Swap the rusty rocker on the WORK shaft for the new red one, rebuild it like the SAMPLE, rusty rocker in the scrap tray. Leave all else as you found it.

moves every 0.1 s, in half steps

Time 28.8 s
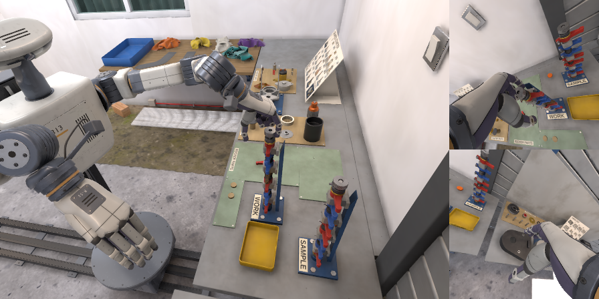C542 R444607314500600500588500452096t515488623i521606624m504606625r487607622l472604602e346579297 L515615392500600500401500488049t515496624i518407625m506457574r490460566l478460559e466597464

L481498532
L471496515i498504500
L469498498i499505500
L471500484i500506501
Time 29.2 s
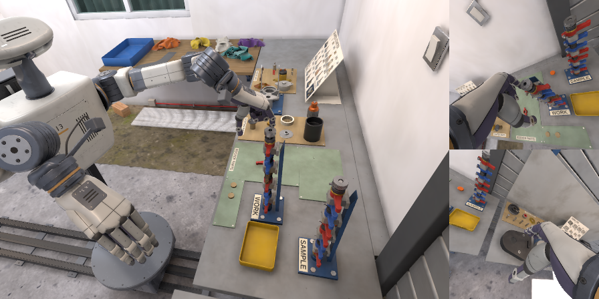C542 R444606315500600500588500452096t515488623i521606624m504606625r487607622l472604602e347579297 L510615397500600500401500486050t515496624i512405624m506457574r490460566l478460559e466597469

L476500475i502508502
L483500464i503510502
L494500455i504512502
L508502450i504509501
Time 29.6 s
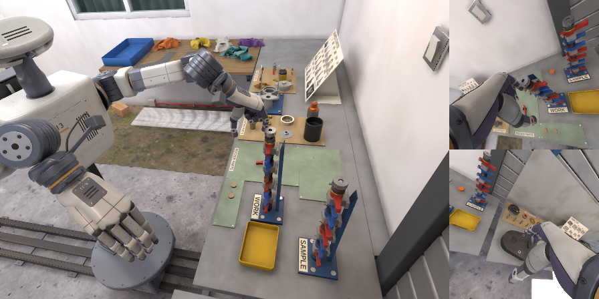C542 R443605316500600499588500452096t515488623i521606624m504606625r487607622l472604602e347579297 L507614395500600499401500484044t515496624i513416626m506457574r490460566l478460559e466596465

L524506457i504500500
L534506483i503495500
L533502507i501494500
L523496521i499495500
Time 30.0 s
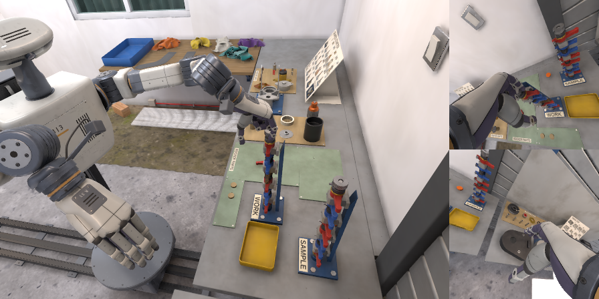C542 R444607314500600500588500452096t515488623i521606624m504606625r487607622l472604602e346579297 L512615389499600500401499487044t515496624i518417626m506457574r490460566l478460559e465596461

L517496528i498493499
L510498532i497494499
L498500537
L483500533i496501500
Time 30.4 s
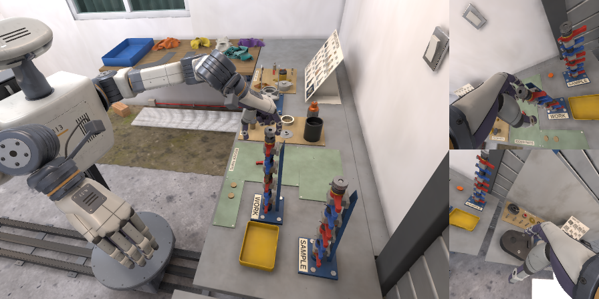C542 R444607314500600500588500452096t515488623i521606624m504606625r487607622l472604602e347579297 L515615394500600500401500487050t515496624i517405625m506457574r490460566l478460559e466597465

L473498522i496505500
L468498502i497506501e500498515
L470498489i499507501e499494504
L475498478i502508501
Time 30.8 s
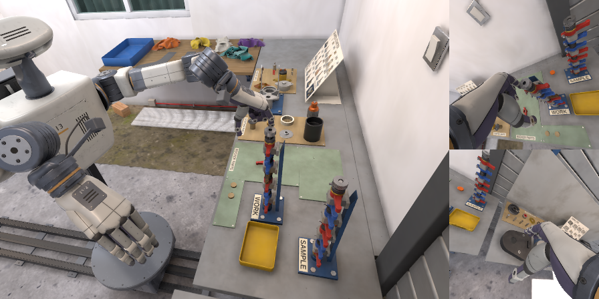C542 R444606315500600500588500452096t515488623i521606624m504606625r487607622l472604602e347579297 L510615397500600500401500486050t515496624i511404624m506457574r490460566l478460559e466597469

L480500467i503510501
L491500458i504511501
L503500451i504508501
L522504458
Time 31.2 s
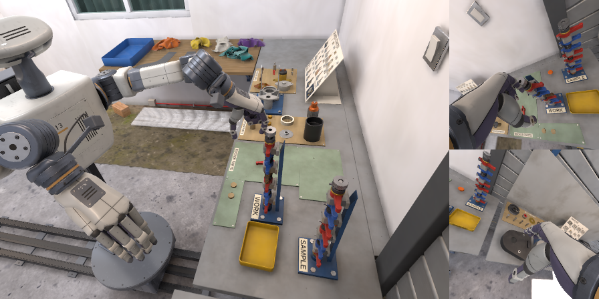C542 R443606315500600500588500452096t515488623i521606624m504606625r487607622l472604602e346579297 L507614392500600499401500485043t515496624i514419625m506457574r490460566l478460559e466596464

L533504478i503496501
L532502503i501494500
L527498516i500494500
L518498524i499492500
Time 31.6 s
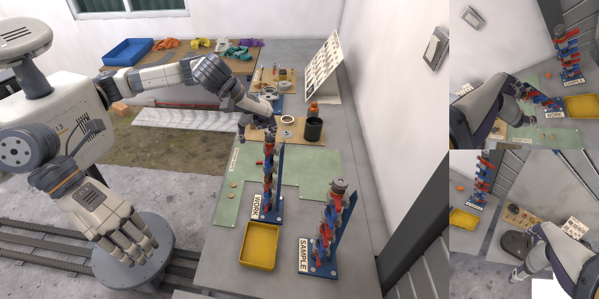C542 R444606315500600500588500452096t515488623i521606624m504606625r487607622l472604602e346579297 L513614389499600500401499487043t515496624i518418626m506457574r490460566l478460559e465596461

L517500530i498490500
L520500526i498496499
L524498517i497500499
L528496506i498502500
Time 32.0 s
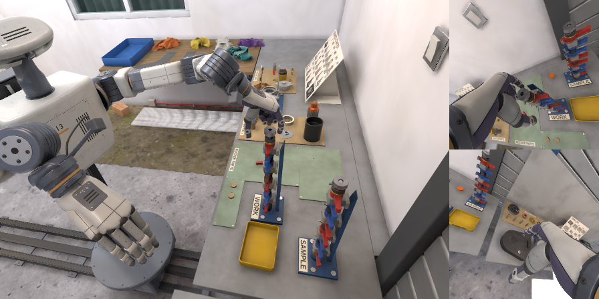C542 R444606315500600500588500452096t515488623i521606624m504606625r487607622l472604602e347579297 L517614394499600500401499487048t515496624i516408625m506457574r490460566l478460559e466596464

L529494500i499503500
L521496500
hold
L501500502
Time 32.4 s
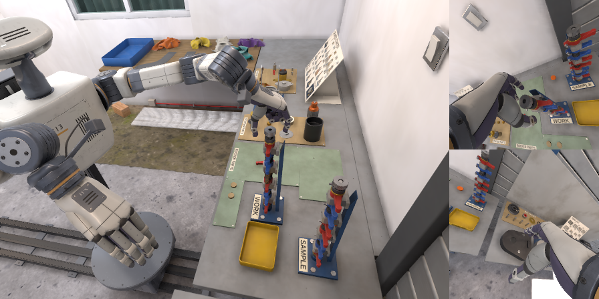C542 R444606315500600500588500452096t515488623i521606624m504606625r487607622l472604602e347579297 L521614394499600500401499487047t515496624i515411625m506457574r490460566l478460559e465595462

hold
Lt500495500i500506500
hold
Lt500495500i500506500
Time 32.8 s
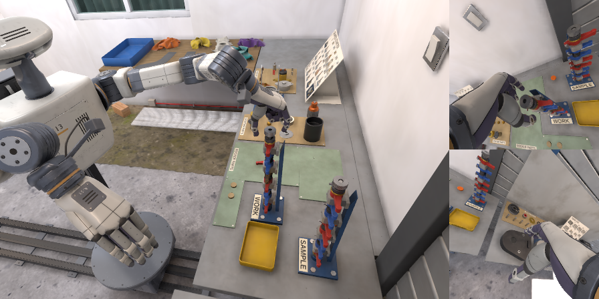C542 R444606315500600500588500452096t515488623i521606624m504606625r487607622l472604602e347579297 L521613394500600500401500487041t515492624i515416625m506457574r490460566l478460559e465595462

Lt500496500i500505500
Lt500496500i500505500
Lt500496500i500505500
Lt500496500i500505500
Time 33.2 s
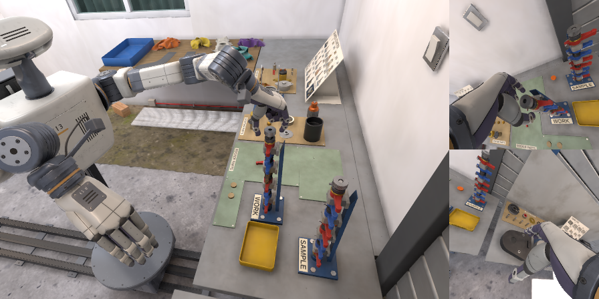C542 R444606315500600500588500452096t515488623i521606624m504606625r487607622l472604602e347579297 L521614394500600500401500487033t515488624i515422625m506457574r490460566l478460559e465595462

Lt500496500i500505500
Lt500496500i500505500
Lt500496500i500505500
Lt500496500i500505500
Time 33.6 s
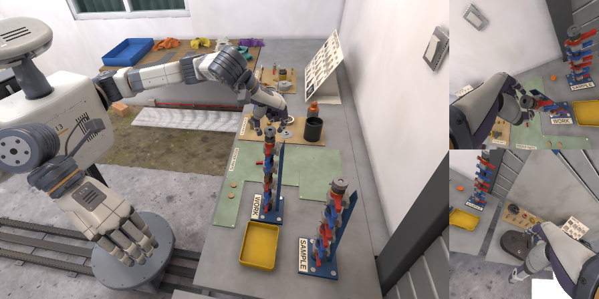C542 R444606315500600500588500452096t515488623i521606624m504606625r487607622l472604602e347579297 L521614394500600500401500487025t515483624i515428625m506457574r490460566l478460559e465595462

Lt500496500i500505500
Lt500496500i500505500
Lt500496500i500505500
Lt500496500i500501500
